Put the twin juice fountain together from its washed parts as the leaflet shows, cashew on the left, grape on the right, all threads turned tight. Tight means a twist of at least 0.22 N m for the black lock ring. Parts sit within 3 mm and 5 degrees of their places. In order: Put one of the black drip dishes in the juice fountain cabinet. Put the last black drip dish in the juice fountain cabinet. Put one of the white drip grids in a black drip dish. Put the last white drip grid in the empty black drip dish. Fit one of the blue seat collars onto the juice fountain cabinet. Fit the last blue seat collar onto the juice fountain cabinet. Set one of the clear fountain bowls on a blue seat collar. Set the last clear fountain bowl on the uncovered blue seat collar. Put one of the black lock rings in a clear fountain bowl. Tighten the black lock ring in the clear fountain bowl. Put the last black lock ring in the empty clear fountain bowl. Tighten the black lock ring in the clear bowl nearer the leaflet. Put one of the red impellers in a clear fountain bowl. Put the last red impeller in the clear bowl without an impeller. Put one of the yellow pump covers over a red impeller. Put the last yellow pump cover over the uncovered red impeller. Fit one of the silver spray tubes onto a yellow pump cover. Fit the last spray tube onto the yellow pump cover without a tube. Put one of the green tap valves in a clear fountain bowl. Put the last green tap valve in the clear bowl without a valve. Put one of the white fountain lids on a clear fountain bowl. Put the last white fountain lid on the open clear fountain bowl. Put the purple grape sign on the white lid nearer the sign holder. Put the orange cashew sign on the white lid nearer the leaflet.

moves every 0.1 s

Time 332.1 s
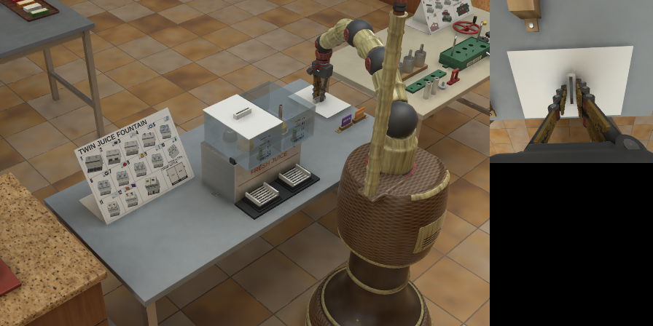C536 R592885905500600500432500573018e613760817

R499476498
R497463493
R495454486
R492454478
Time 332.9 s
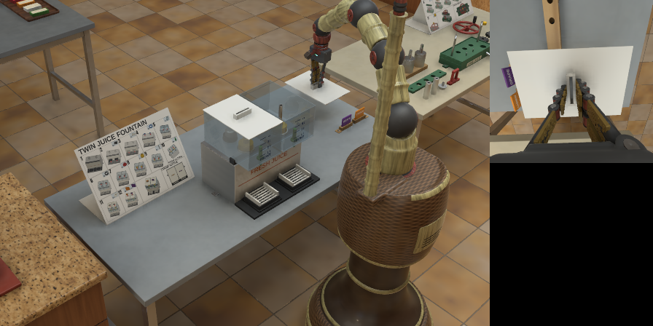C536 R586856889500600501432499573018e612732802

R485467462
R486467461
R485467461
R485467462
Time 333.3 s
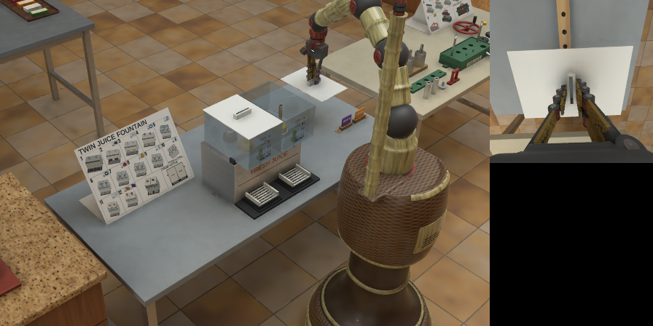C536 R580843874500600501432499573018e611718788

R485468462
R485468462
R485467461
R485467461499501500500
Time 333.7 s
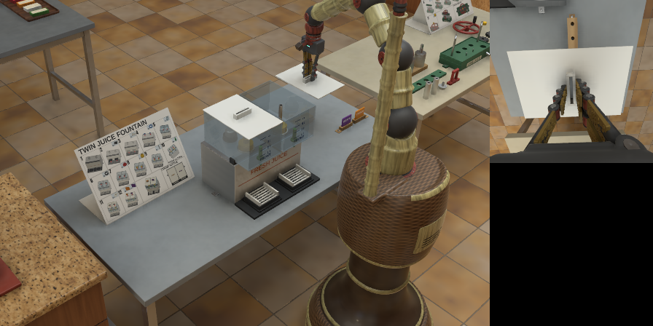C536 R573829858500600501432499573018e611707774

R485467462
R485467462
R485468462
R485468462
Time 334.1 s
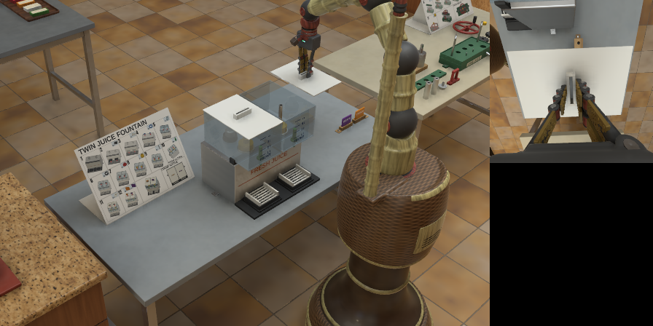C536 R567816842500600501433499574018e613698760

R486468462
R485468462
R485469461
R485471460
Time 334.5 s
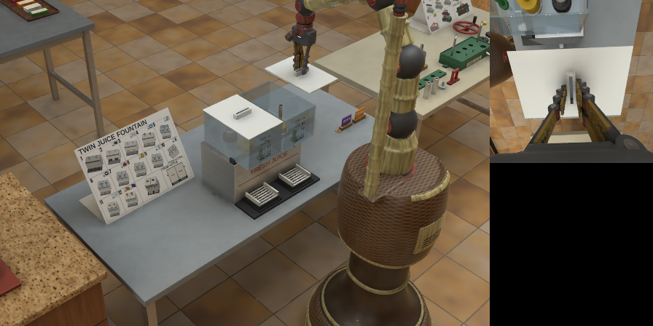C536 R560803826500600501433499574018e616692746

R485473460
R484474459
R484475458
R484478457
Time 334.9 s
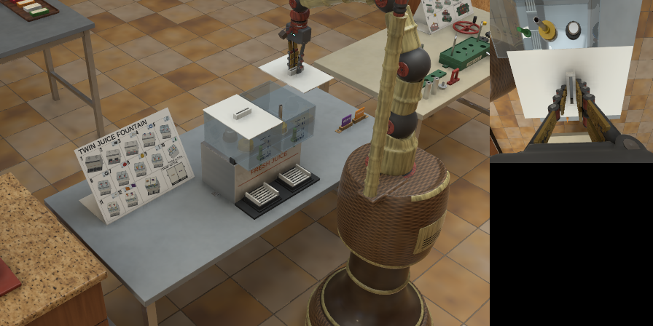C536 R553793808501600501433500574018e620688735

R483480457
R483483456
R483488456
R485500460
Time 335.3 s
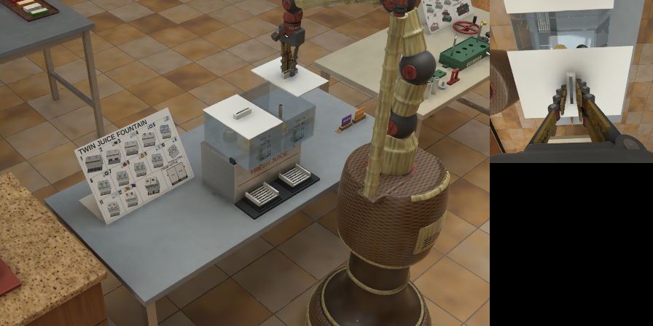C536 R545786790501600501433499574018e624686727

R489513468
R494519482
R499517495
R501509500
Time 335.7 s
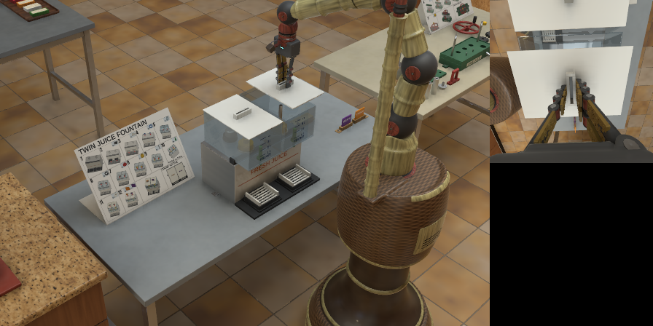C536 R542794781501600500433500574018e623686726

hold
hold
R502498499
hold
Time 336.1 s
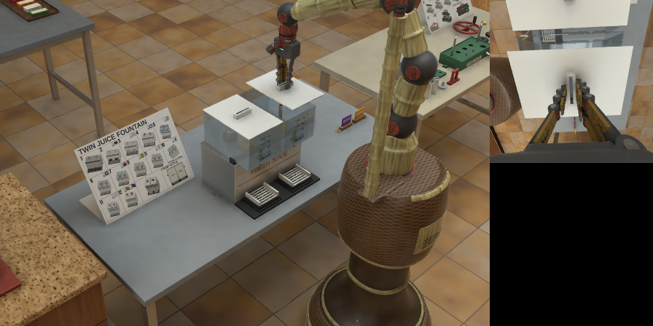C536 R542794781500600500433500574018e623687726

R502499501
R503499501
hold
hold
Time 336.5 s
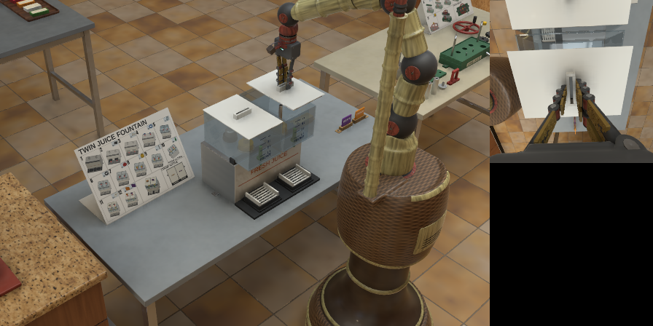C536 R542795781501600500433500574018e623687726

hold
hold
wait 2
R497499496499501501500
R492500491498501501500
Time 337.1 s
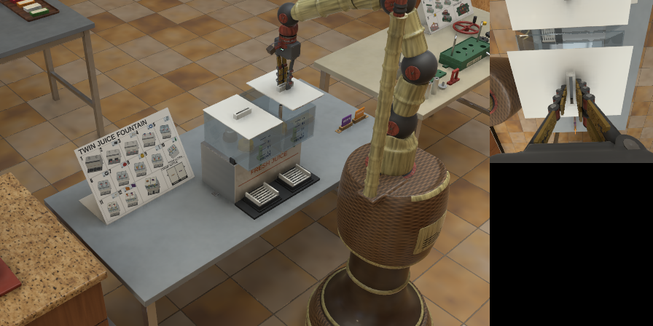C536 R542795780500600500433500574018e623687726

R488502486497500501500
R486503486497499501500
R490504489497500501500
R495505493
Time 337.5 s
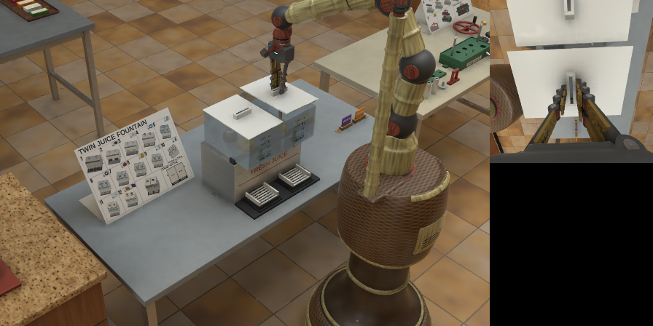C536 R536797775500600496433503574018e620687728

hold
R502499499500500501500
hold
R501498500
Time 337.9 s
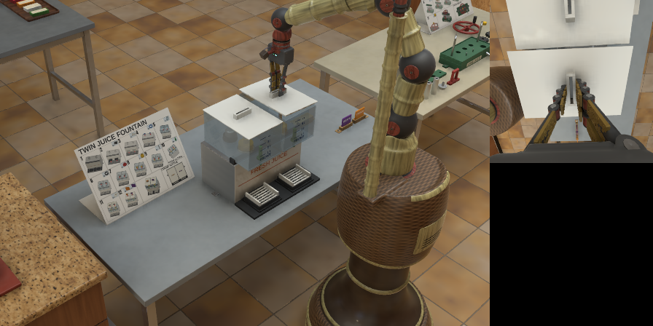C536 R536798774499600495433503574018e619687727

hold
hold
hold
hold
R501497500
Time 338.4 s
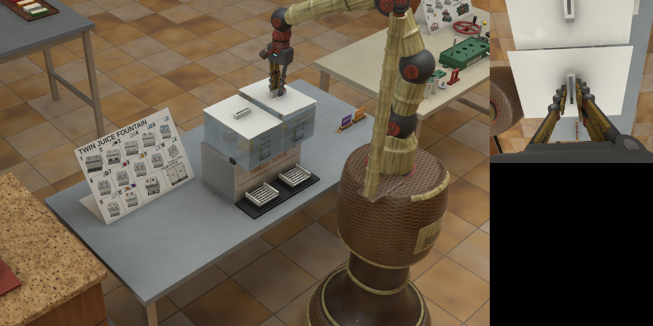C536 R535798774499600495433503574018e619687728

hold
hold
hold
R502500500
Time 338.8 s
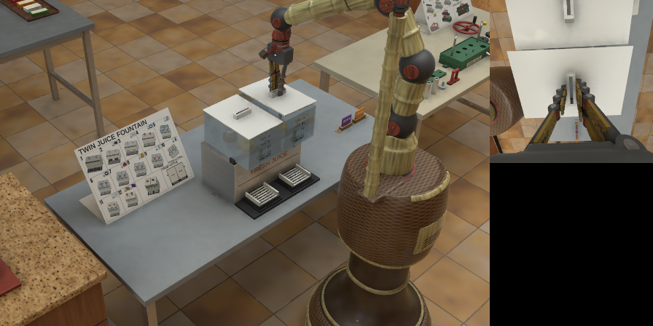C536 R535798774499600495433503574018e619687728

R502502500
R502503500
R502503500
R502502501
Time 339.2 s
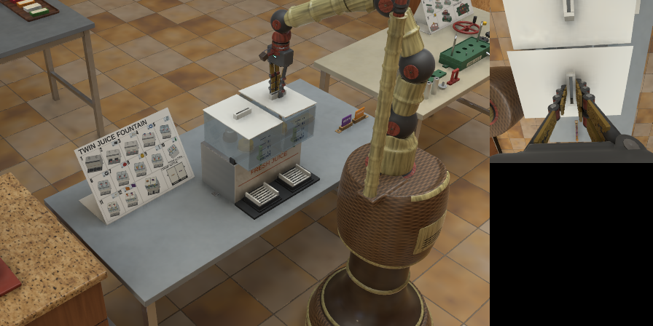C536 R535800774499600495433503574018e619688728

R502499502
R501498504
R501498504
R502499503
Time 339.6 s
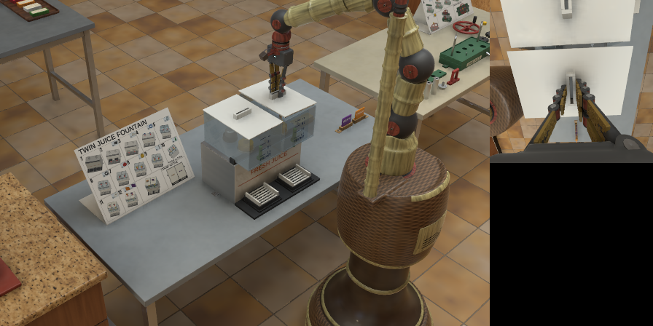C536 R535800776499600495433503574018e618688729

R501500501502500500500
R501502500504500499500
R501502499504500499500
R501502499503500500500
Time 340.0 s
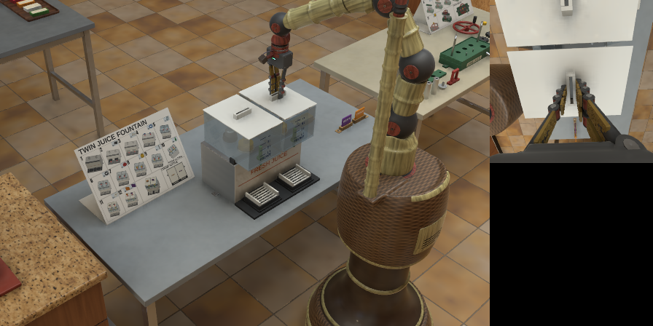C536 R535802775500600500433500574018e618688728

R501501498
R501501498
R501501499
hold
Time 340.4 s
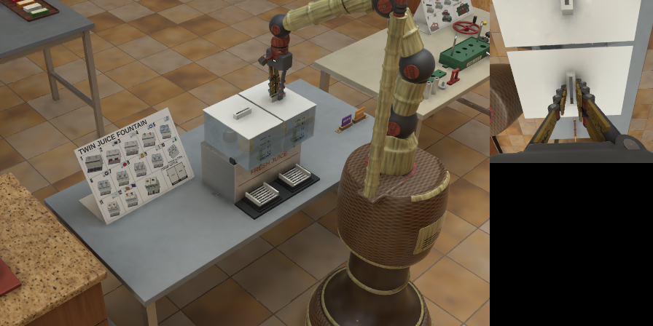C536 R535803775500600500433500574018e617688728

hold
hold
R502500499500500501510
hold
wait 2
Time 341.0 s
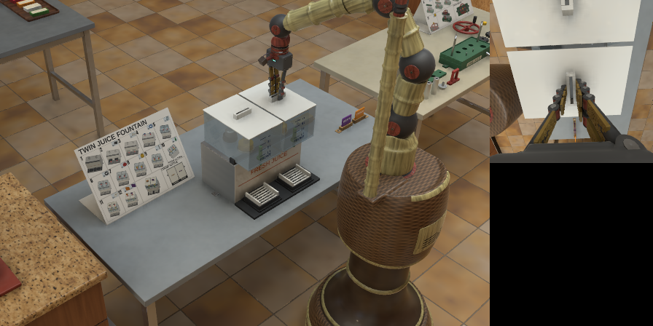C536 R535803775500600500433500574018e618688728

hold
hold
hold
hold
hold
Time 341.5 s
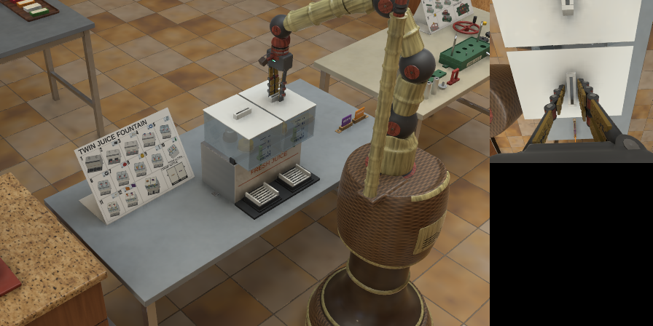C536 R535803775499600500433499574028e618688728

hold
R501488500
R503476501
R509465507
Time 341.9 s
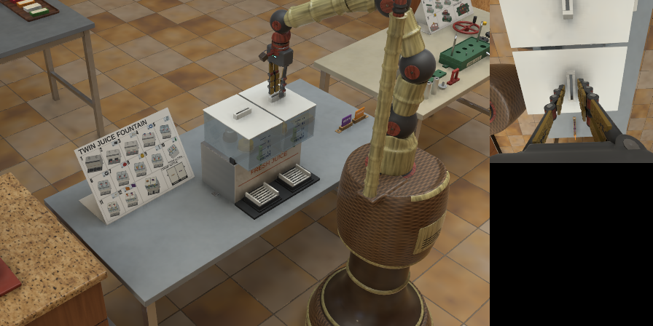C536 R535797775499600500433499574028e620687727

R518465515500501500496
R530484527
R540508537500500499500
R544524541
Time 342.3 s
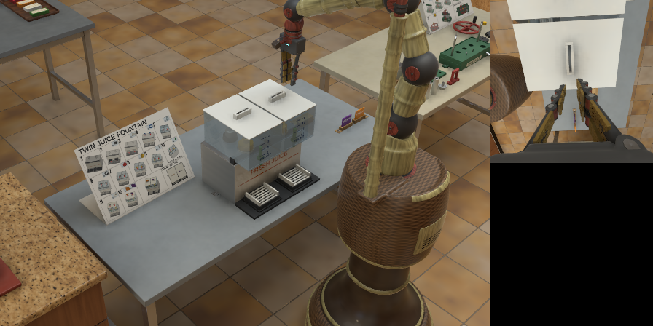C536 R549794788499600500433500575024e625686726

R543529540
R543532538
R542532537
R542533537
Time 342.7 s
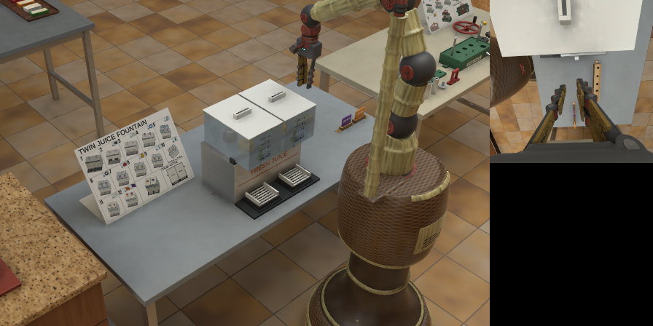C536 R566807804499600499433500575024e625688732

R542534537
R542535537
R541535537
R541535537
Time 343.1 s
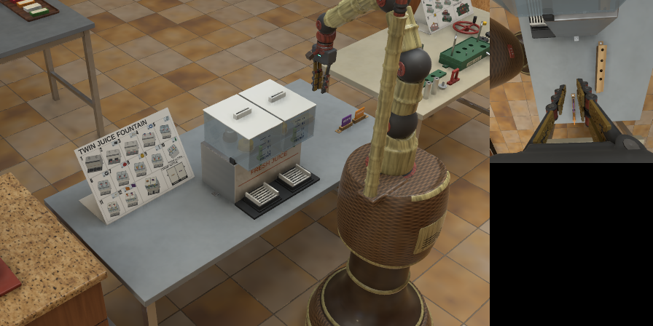C536 R583822820499600499433500575024e623692743

R541535536
R541535536
R541535536
R541536536
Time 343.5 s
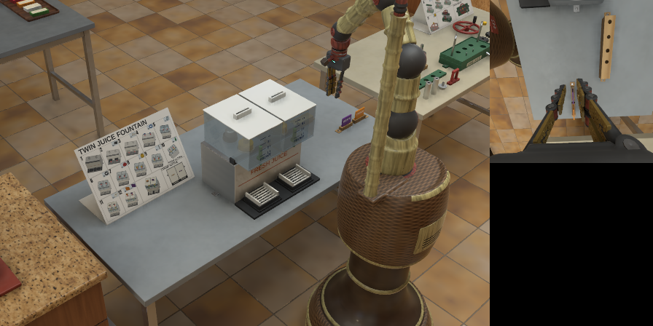C536 R600837836499600499433500575024e624698759

R540536536
R538538534
R535540531
R527541523501500498500
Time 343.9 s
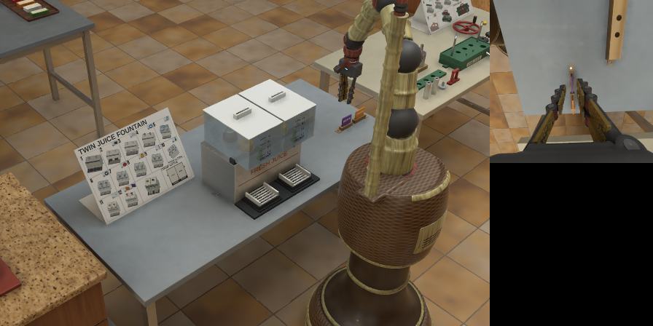C536 R615854851499600499433500575024e627708776

R518540515
R509532507502500499500
R503522501
R500510498
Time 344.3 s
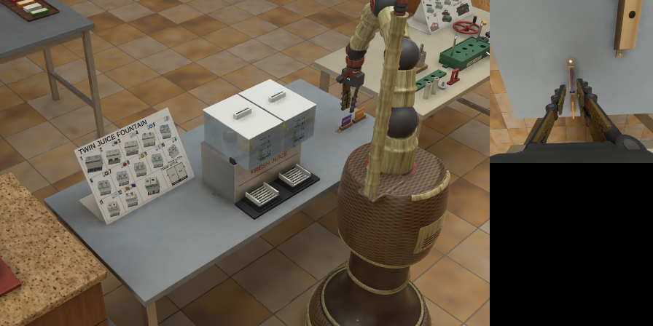C536 R618867854500600499434500575024e628717786

hold
hold
hold
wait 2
R499498498
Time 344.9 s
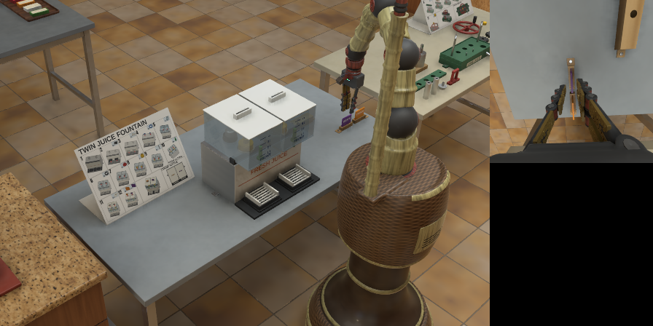C536 R618867853500600500433500575024e628717786

R499498497
hold
hold
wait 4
R499506499
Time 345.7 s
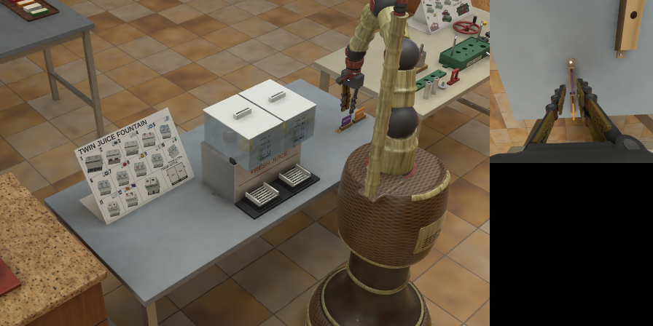C536 R618867853500600500433500575024e628717786

R498514499500499500500
R498521498
R499522499
R500518499
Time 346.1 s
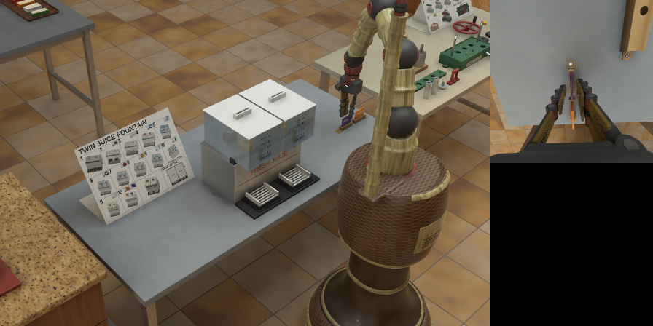C536 R618876853500600499433501574024e627722790

R500512499
R500505498
hold
hold
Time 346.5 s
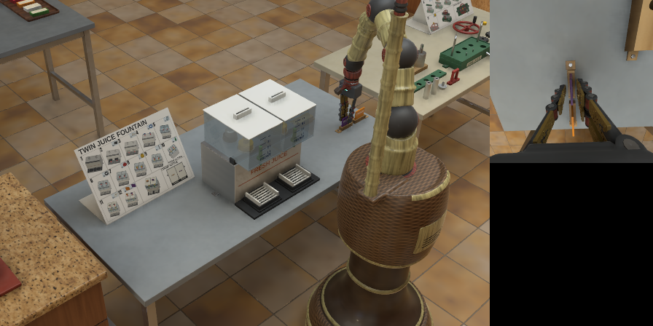C536 R618879853500600500433500574024e626725792

R500498499500500501476
hold
R500499499500500500500
hold
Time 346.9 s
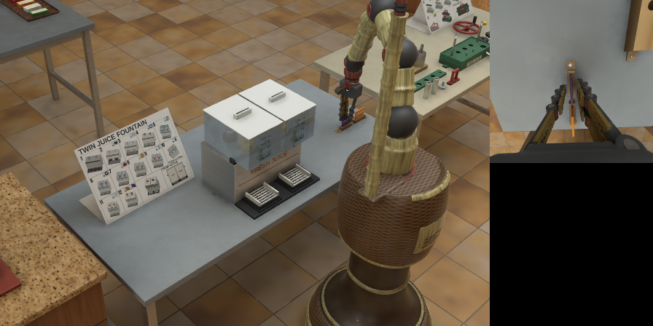C536 R618879853500600500433500574021e627725792

hold
hold
hold
hold
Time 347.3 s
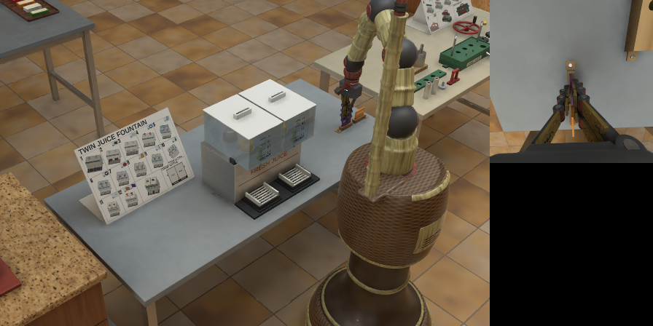C536 R617880853500600500433500574004e627725792

hold
hold
R500488499
R500476498
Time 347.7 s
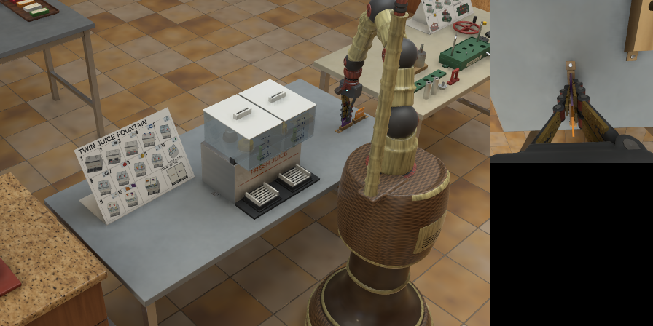C536 R617878853500600500433500574004e627724791

R497460496
R493449492
R484445484
R475449475
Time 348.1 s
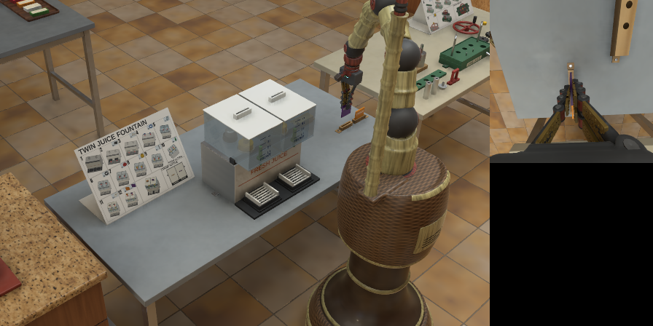C536 R614859850500600501433499574004e627712780

R469453470
R466455468
R465456467
R465457466
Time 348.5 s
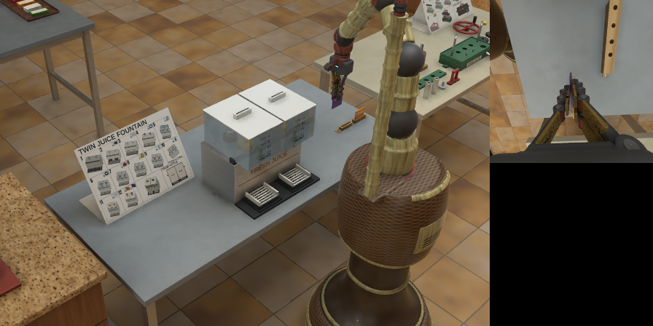C536 R600840837500600501433500574004e623700762

R465457466
R465457465
R465457466
R465457467
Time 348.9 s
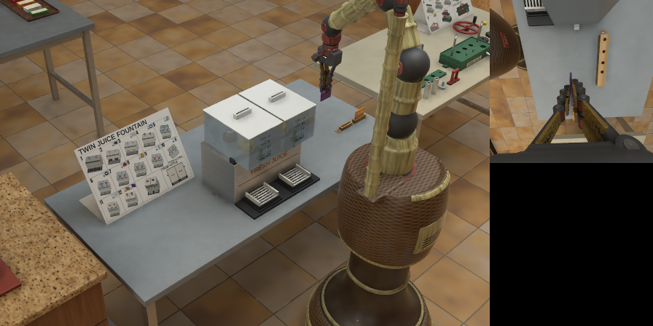C536 R586822822500600501433499574004e623692745

R465458466
R466458466
R466458466
R465458466
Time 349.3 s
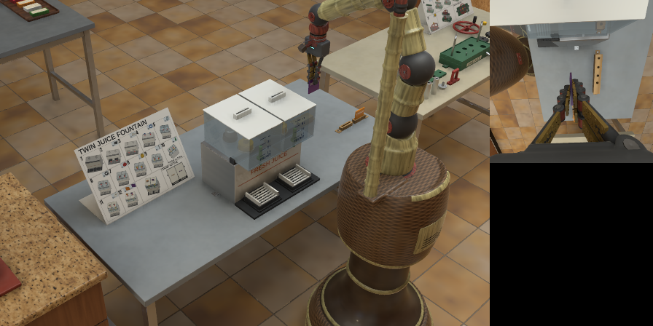C536 R571805808501600501433500574004e626688732

R464459466
R464460465
R463462464
R462464463
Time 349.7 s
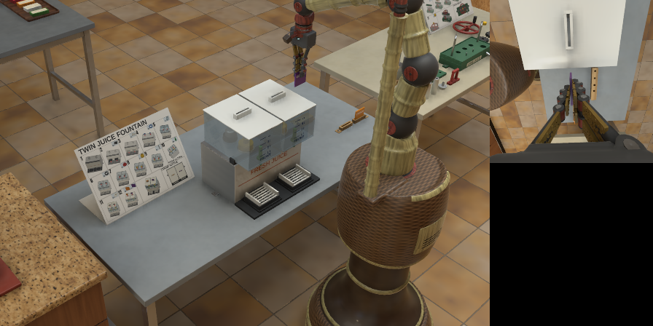C536 R555789793501600501433500574004e628685725

R461468462
R461474462
R467491467
R475507475
